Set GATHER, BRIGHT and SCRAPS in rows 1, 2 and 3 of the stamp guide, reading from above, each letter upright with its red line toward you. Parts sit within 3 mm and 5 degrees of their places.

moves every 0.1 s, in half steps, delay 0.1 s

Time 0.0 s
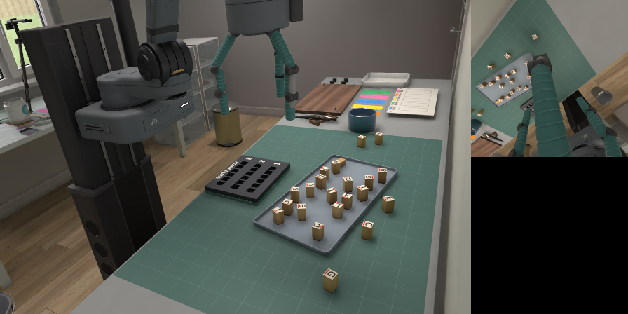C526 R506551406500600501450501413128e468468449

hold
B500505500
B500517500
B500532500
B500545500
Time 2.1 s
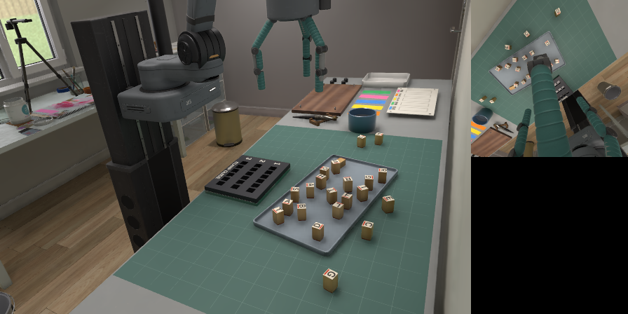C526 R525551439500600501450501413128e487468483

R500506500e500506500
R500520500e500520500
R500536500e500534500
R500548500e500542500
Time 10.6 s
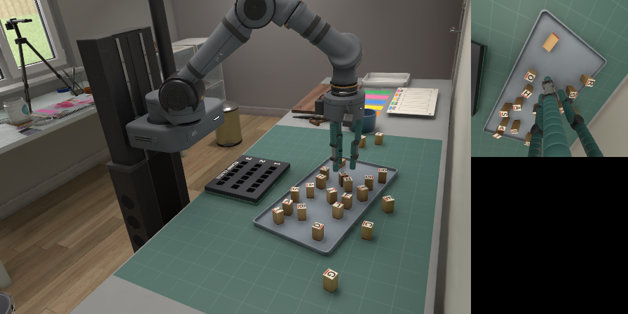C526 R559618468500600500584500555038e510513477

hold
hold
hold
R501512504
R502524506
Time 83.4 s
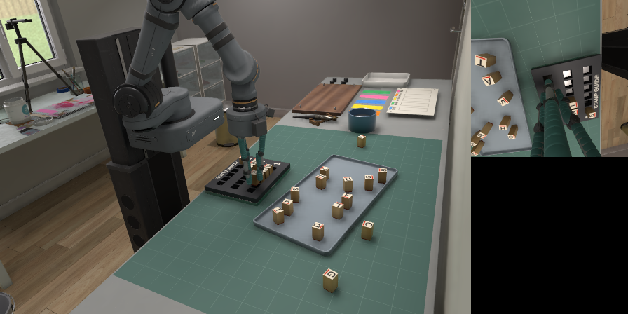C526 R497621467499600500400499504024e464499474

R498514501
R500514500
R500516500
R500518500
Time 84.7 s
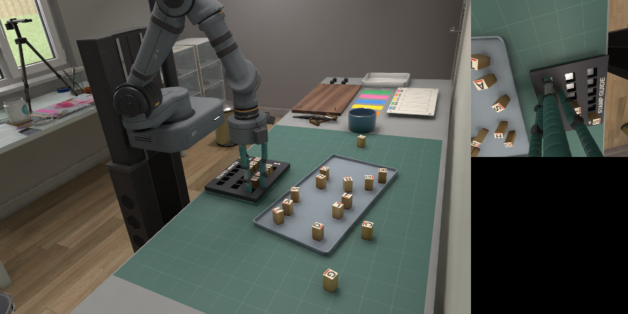C526 R497625467499600500400499504037e467501474

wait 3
R500476500
R504456499
R522458497500510500500
R546474494500524500500
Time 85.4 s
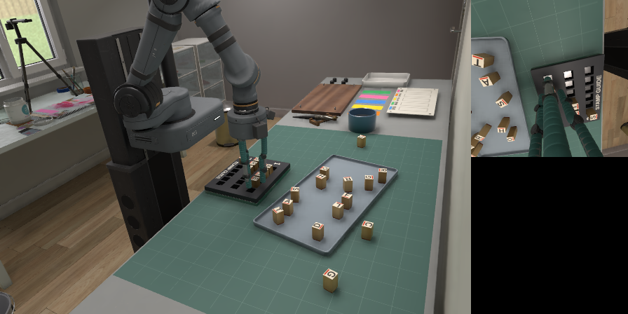C526 R498619467500600500400500505037e464498474

R579488489500538500500e541520497
R604498487500550500500
R617500485500560500500
R626502484499564498500
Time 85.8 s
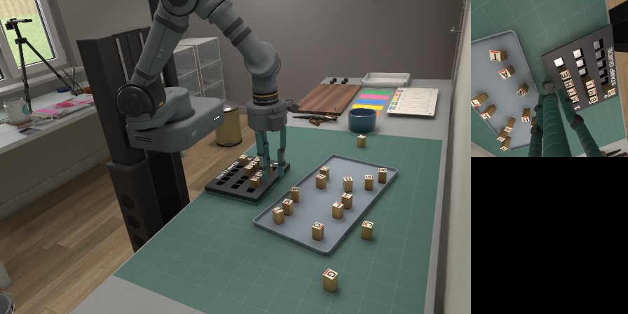C526 R516617465499600500407499536037e477504472

R630502484499564498500
R626500484499562498500
R614500485498556497500
R597502487498548497500
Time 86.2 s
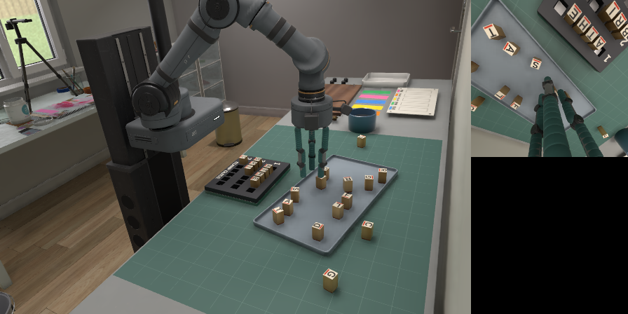C526 R543617461499600501433499574037e497513470

R571500492498536497500
R546500494498524497500
R523504495499512498500
R508508497
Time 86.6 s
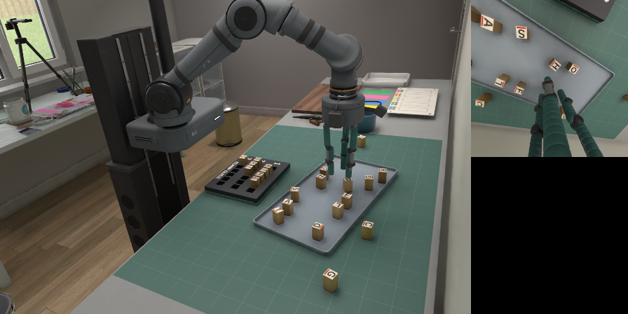C526 R557617459499600500453500588037e506518470

hold
R498502501
hold
R500500500
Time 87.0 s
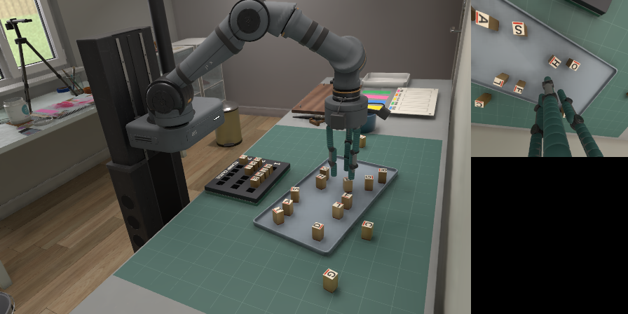C526 R557618459500600500454500589037e506519470

R500502500
R498514501
R498526501
R498530501
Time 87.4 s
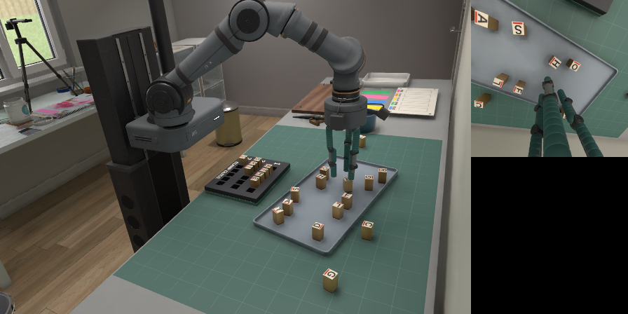C526 R557620459500600500453500588037e507520470

R500528500
R500524500
R500516500501500497477
R500508500
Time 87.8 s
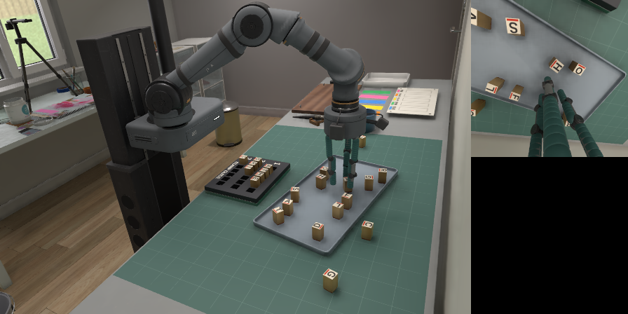C526 R557626459500600500453500589037e508522470

hold
hold
hold
hold
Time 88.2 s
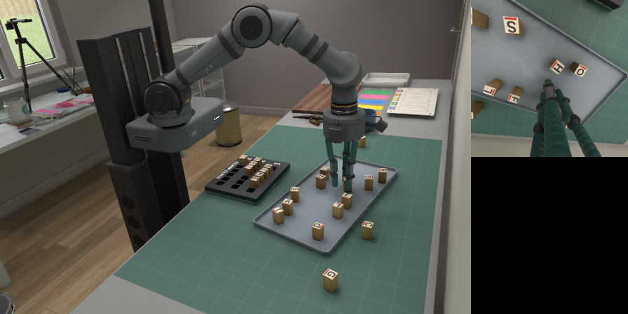C526 R557626459501600500454500589025e507522469

hold
hold
R500496500
R500476500
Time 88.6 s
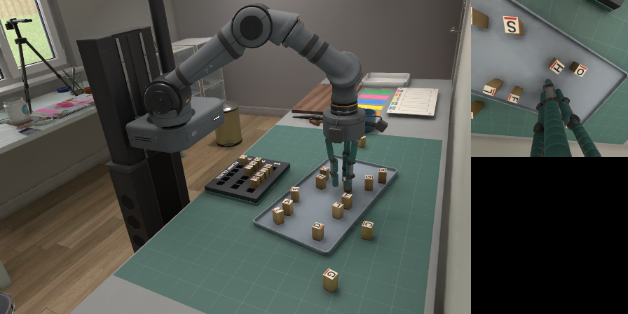C526 R557626459501600500454500589024e507522469

R496454501500498500500
R481438500498492501500
R460436500499482503500
R432454502501470502500
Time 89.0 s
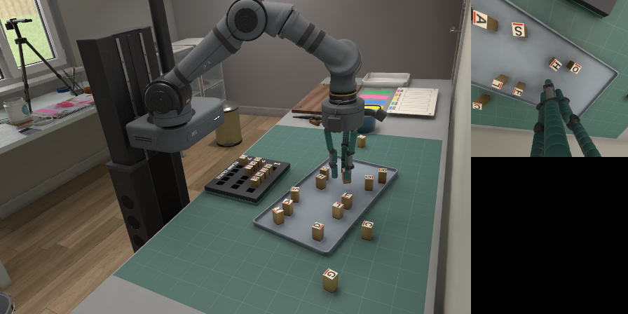C526 R554616459501600499450501586024e501514470

R410478502501458502500e422464498
R397494503500452500500
R390500503501450502500
R390500503501450502500
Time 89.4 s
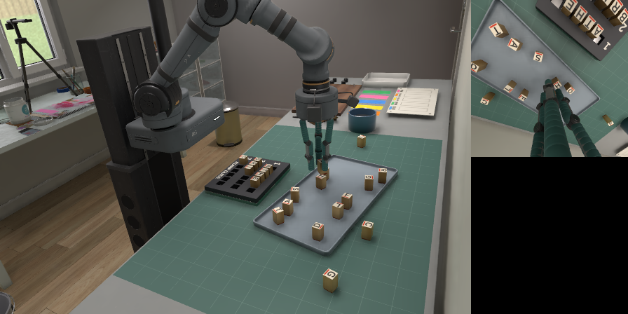C526 R534611460502600499425502566024e482505471

R391500502501450502500
R390500503501450502500
R392500504499450503500
R402502504499454503500
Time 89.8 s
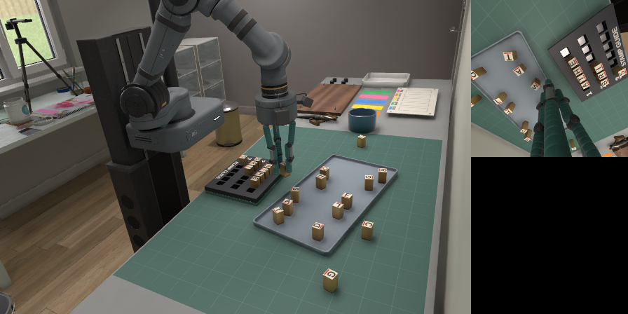C526 R510611461502600500406502533024e464498472

R416502503499460503500
R438502500501472502500
R460504500501482502500
R481522500
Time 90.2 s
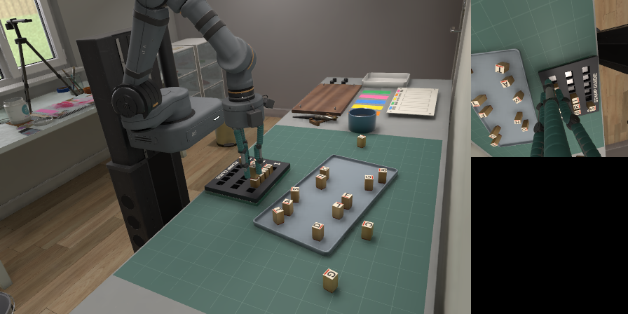C526 R494612461502600500400502508024e454495473

R496540501
R500538500
R500522500500500500500
R500508500
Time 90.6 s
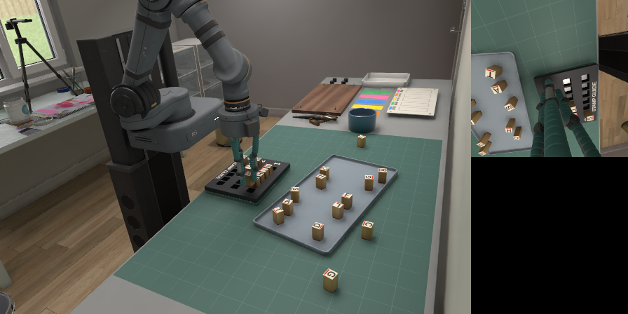C526 R493619461501600500400501505024e459498472

hold
hold
R502508499501494502500
R503514498503490501500
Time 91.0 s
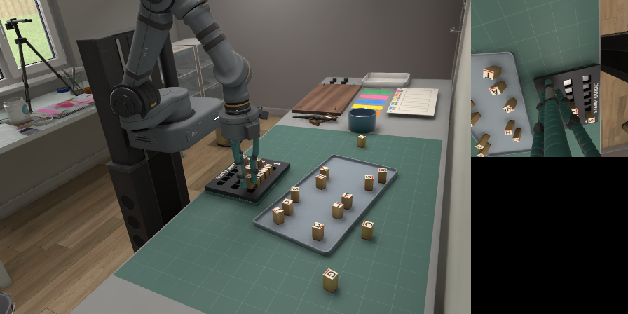C526 R493619461501600500400501505024e460498472

R503518498502492499500
R502518499
R498518501
R501518502
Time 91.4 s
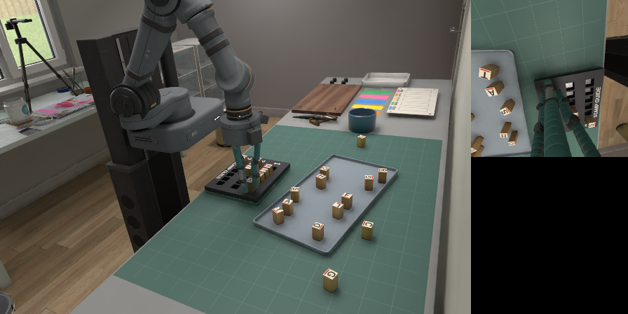C526 R493623461501600501400501500024e462500470

R501514502
hold
hold
R500504500500500500513
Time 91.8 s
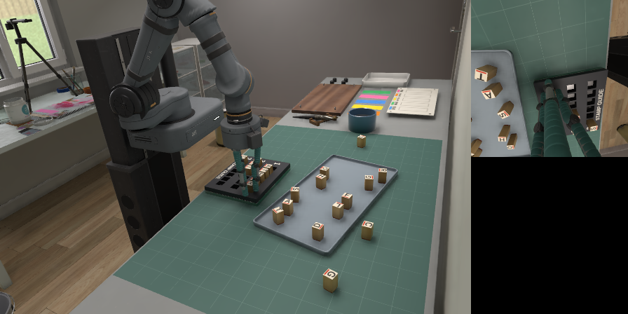C526 R493625461501600501400501500024e463501470

hold
hold
hold
hold
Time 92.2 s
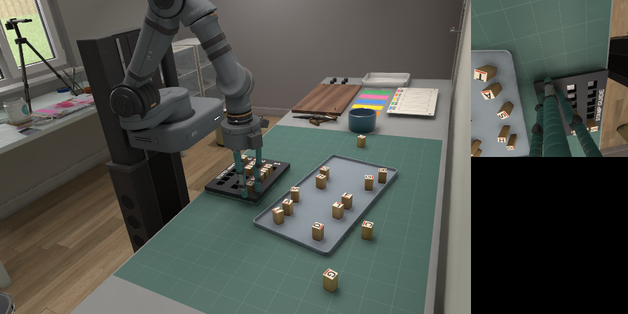C526 R493625461501600501400501500037e464501470

hold
R500478500
R501456497
R508456480500502500500
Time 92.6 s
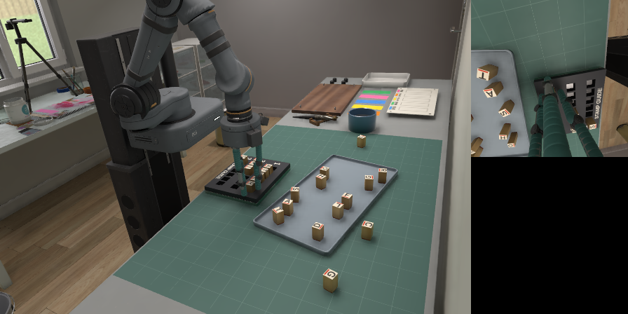C526 R493621461501600501400501500037e460499471

R516472456500504500500
R531488424498506501500
R541498399498508501500
R546500384497510499500e529536442
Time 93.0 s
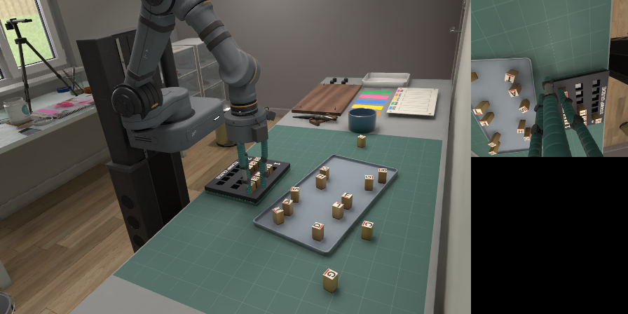C526 R499617446501600501400501505037e463500464

R547500378497512499500
R546500377497512499500
R550502376496510498500
R550502376496510498500
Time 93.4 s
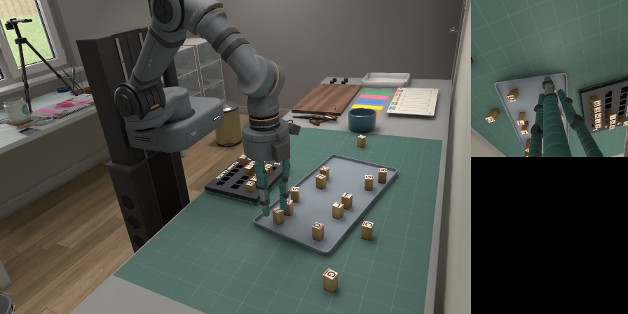C526 R509617420501600500401501513037e471510450

R547500375496512498500
R547500375496512498500
R548502377496510498500
R546502388494510499500
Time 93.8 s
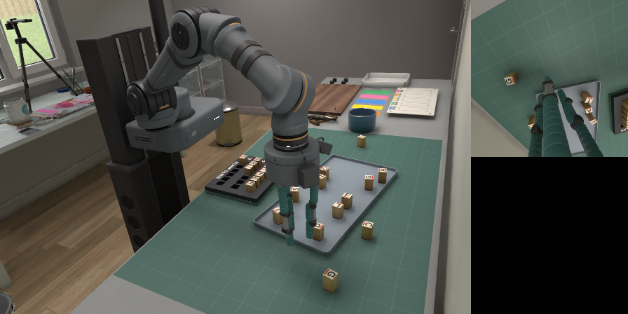C526 R519617393502600500402502521037e481523434

R539500403494508499500
R529502428496506498500
R520506454496504498500
R511510476
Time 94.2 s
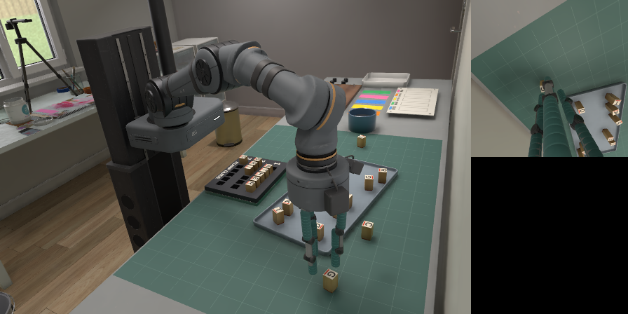C526 R525617377503600499403503526037e490537426

R504512492
R502510499
hold
hold
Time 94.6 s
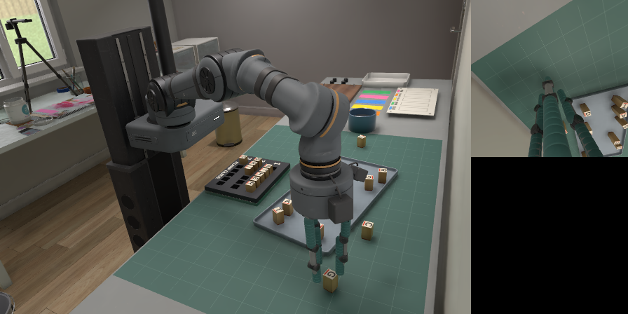C526 R525619376503600498404503526037e490539426

hold
R503512498
R505526497500502500500
R503532498
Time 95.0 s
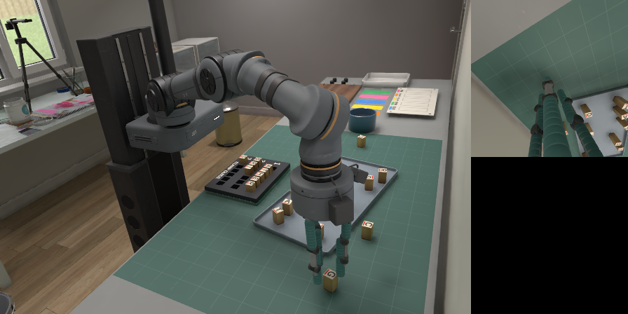C526 R526622376503600498404503527037e491541426

R501530497
R500524500
R500516500500500500477
R500508500
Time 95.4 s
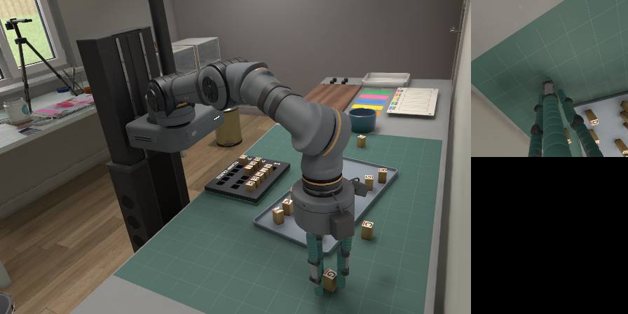C526 R526627376503600498404503527037e491543425

hold
hold
hold
hold
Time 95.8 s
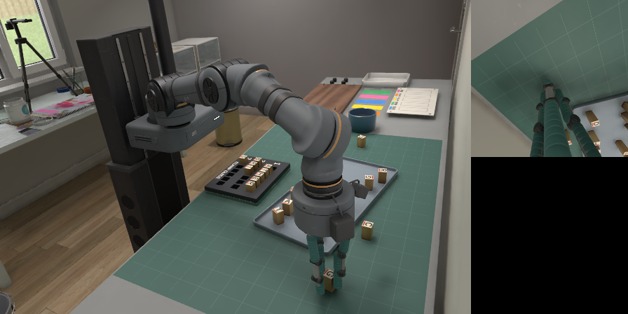C526 R526628376503600498404503527025e491543425

hold
hold
R499496503
R493476519500498500500
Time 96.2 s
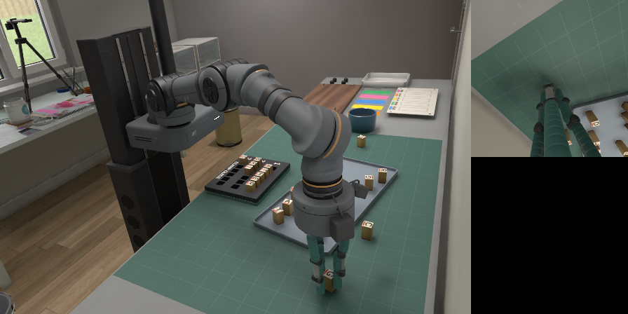C526 R526627376503600498404503527024e491543425

R486454540e472436523
R474436570500496500500e457412540
R466434594501494502500
R462448609501492502500
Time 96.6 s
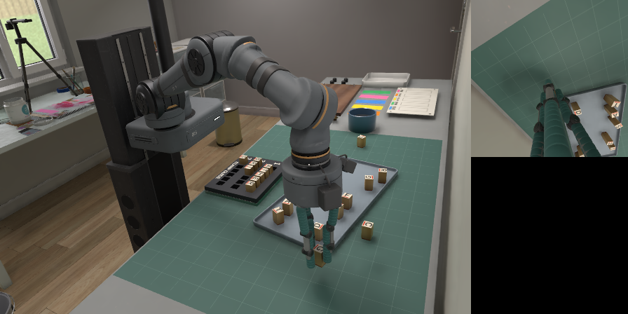C526 R521616389503600496403504524024e482524434

R458468614504492502500
R456486615504494502500
R458498614504494502500
R460500617504494502500
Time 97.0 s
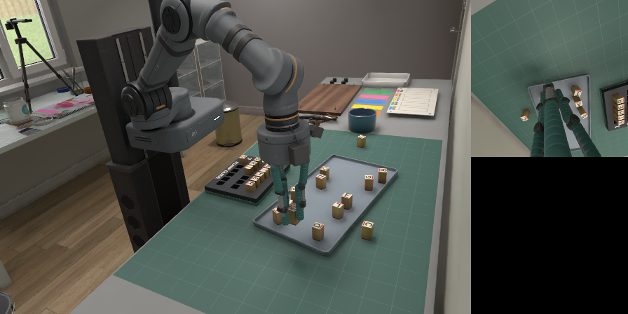C526 R512611414503600496402503519024e471509449

R459500616504494502500
R459500616504492502500
R459500616504492502500
R459500616504494502500
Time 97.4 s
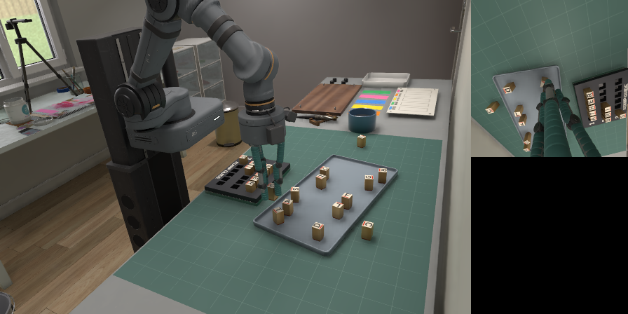C526 R504611439502600497401502514024e463500463

R459500616502494503500
R459500616502492503500
R461502612504492502500
R465502602504494502500e471490543
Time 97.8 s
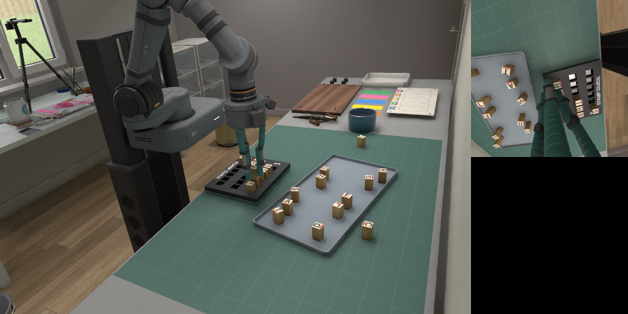C526 R495611464501600497400501508024e455495475

R467506589504496502500
R476522566
R487540542503498501500
R495538522503498501500
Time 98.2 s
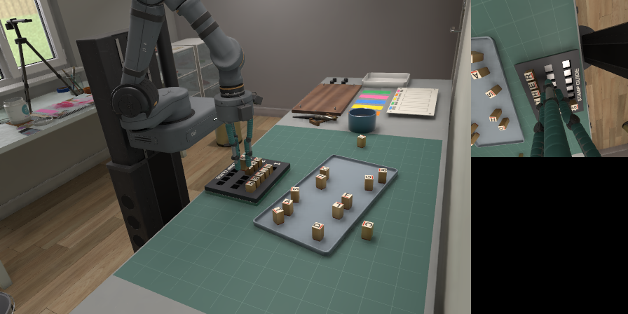C526 R489616478500600498400500506024e454495481

R500524507
R500510500
hold
hold
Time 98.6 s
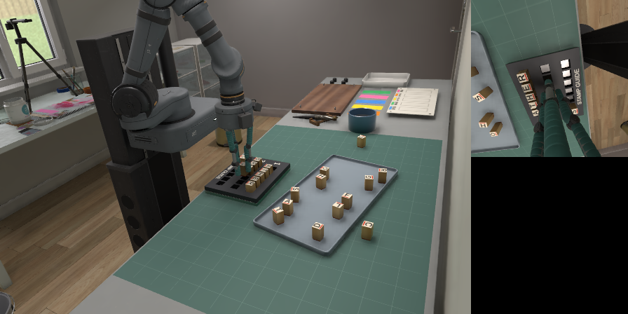C526 R489619479500600499400501506024e457496481

R502506499501498502500
R502512499
R503516501
R500518500500498500500
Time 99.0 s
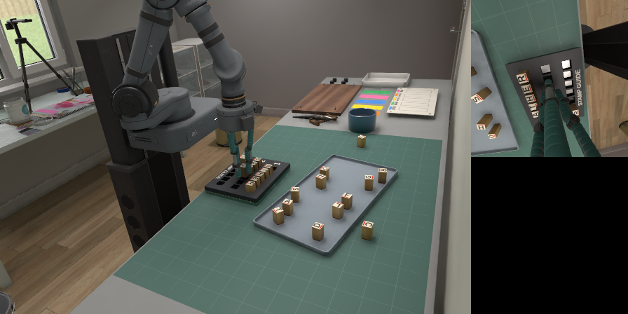C526 R490622479500600500400500505024e459497481

R500520500
R500520500
R500512500
hold
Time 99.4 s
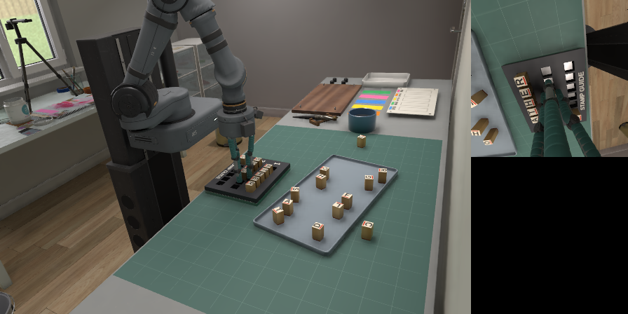C526 R490625479500600500400500504024e462499481

hold
R500500500500500500513
hold
hold
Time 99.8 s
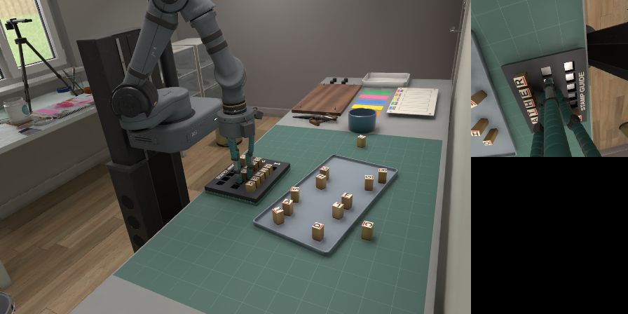C526 R490625479500600500400500504031e462499481

hold
hold
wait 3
R500478500
R504456499500498500500
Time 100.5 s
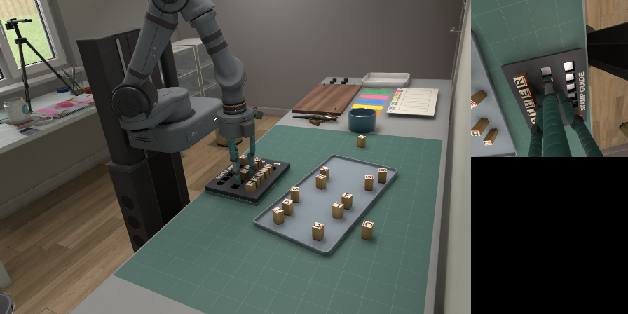C526 R490625479500600500400500504037e461498481

R520458494500488500500
R542474487500474500500
R572488479501456502500
R595496473501442502500
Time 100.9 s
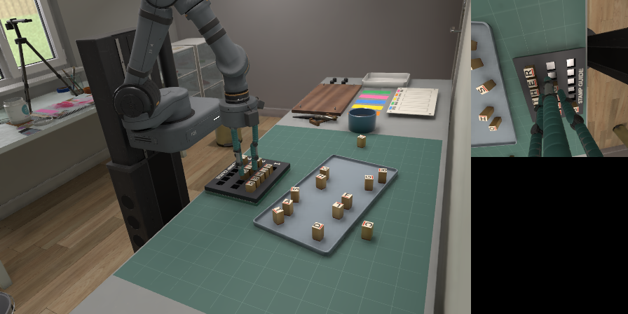C526 R496617477500600500400500490037e462497479

R610500471500432500500
R615502467499428498500
R617502466497426499500
R615500467499426498500
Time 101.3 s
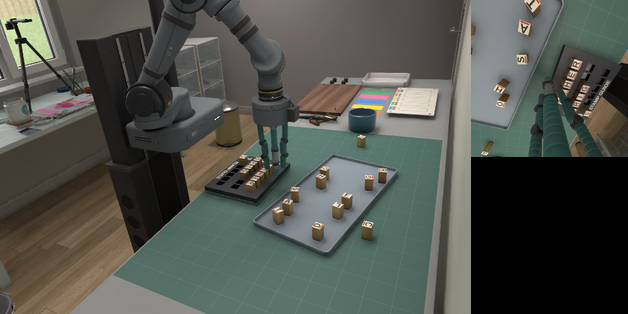C526 R520617471499600501418500443037e481503475

R604500469499434498500
R589500472498444497500e557536489
R566500480498458497500
R542500487499472498500
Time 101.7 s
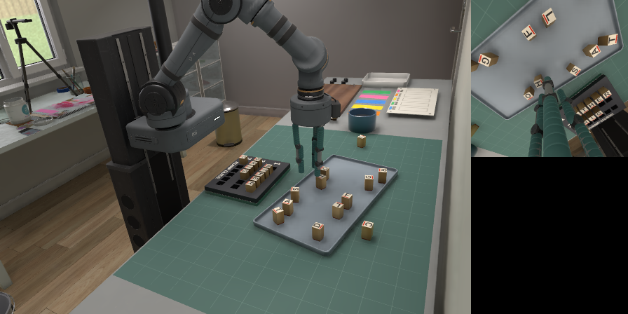C526 R541617464499600500452500412037e495510472

R521506496499486498500
R506510498
hold
hold
